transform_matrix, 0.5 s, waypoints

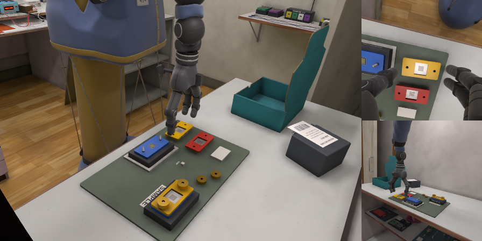R 544 -441 58, 0 0 -100, 0 100 0, 99, tips 0 -62 177, 15 60 178, -15 60 178. Base. Camera 843 -1120 498, -35 78 -52, 89 44 8
matrix: -1.000 0.000 -0.004 0.544 0.000 1.000 -0.003 -0.441 0.004 -0.003 -1.000 0.058; gripper: 0.099; thumb: 0.000 -0.062 0.177; index: 0.015 0.060 0.178; middle: -0.015 0.060 0.178
base: 0.000 0.000 0.000

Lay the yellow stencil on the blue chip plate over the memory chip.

matrix: -0.996 0.084 -0.005 0.544 0.084 0.996 -0.004 -0.440 0.005 -0.004 -1.000 0.056; thumb: 0.000 -0.061 0.177
